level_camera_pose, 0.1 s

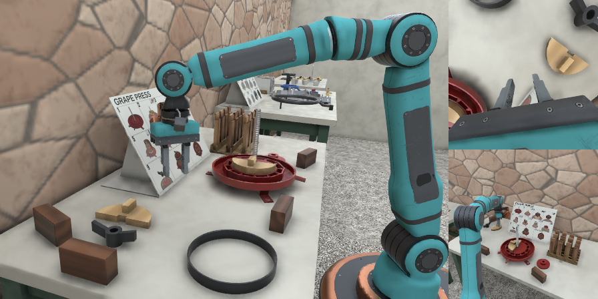R -105 307 784, 3 100 -4, -88 1 -48, 38. Base. Camera 418, 2 30 95, 100 -5 0
R474577446503600496412501452038 B500500500

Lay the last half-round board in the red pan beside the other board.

R458582440500600495400500505038
